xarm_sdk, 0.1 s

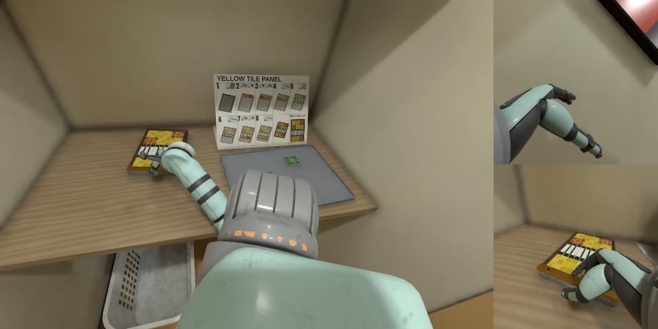R 436 -528 890, 60 18 -78, 29 -96 0, 15, tips 12 20 105, 13 59 105, 6 37 62. L 348 286 990, 79 -59 17, -55 -80 -25, 81, tips 13 10 103, 18 -89 104, 3 -89 105. Base. Head -78 41. Camera 60 -83 1401, 9 -74 -67, -97 -21 10
right.set_servo_cartesian([436.4, -527.9, 889.8, -179.8, -38.7, 16.8])
right.set_gripper_position(159)
right.move_thumb(12.1, 20.0, 104.9)
right.move_index(12.7, 58.6, 105.3)
right.move_middle(5.6, 36.9, 62.4)
left.set_servo_cartesian([348.0, 285.7, 989.7, -55.8, -72.3, -160.0])
left.set_gripper_position(850)
left.move_thumb(12.7, 10.3, 103.3)
left.move_index(17.8, -89.0, 104.3)
left.move_middle(3.4, -89.5, 105.3)
base.move(0.0, 0.0, 0.0)
head.move(-77.9, 41.0)

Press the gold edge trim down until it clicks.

right.set_servo_cartesian([436.4, -526.1, 882.6, -179.3, -38.7, 16.9])
right.set_gripper_position(162)
right.move_thumb(12.3, 20.0, 104.9)
right.move_index(12.6, 58.4, 105.3)
right.move_middle(5.6, 36.9, 62.6)
left.set_servo_cartesian([348.0, 285.7, 989.7, -55.7, -72.3, -160.2])
